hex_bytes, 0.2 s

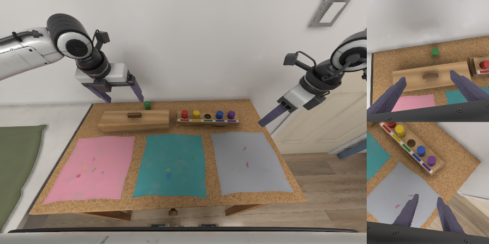R 310 358 312, -11 98 18, 82 -1 57, 49. L -229 331 395, -1 93 37, 100 0 4, 118. Base. Head 0 50. Camera 1296, 0 77 64, 100 0 0

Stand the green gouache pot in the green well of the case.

8008008008008008009D289B84B8BB7EE81782F3C0800800800800800
